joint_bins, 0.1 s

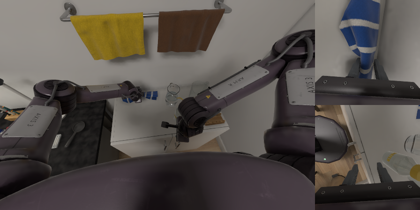R joints 102 34 -126 142 -67 -30 112, 302 -140 484, 26 0 -97, 95 -18 25, 48. L joints 78 15 -119 68 -34 -31 51, 657 80 381, 62 2 -78, 78 2 62, 33. Torso joints 792. Base. Camera 126 -8 1041, 53 -6 -84, -11 -99 0

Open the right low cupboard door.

128 128 128 128 128 128 128 112 128 128 129 126 126 131 128 81 128 128 128 128
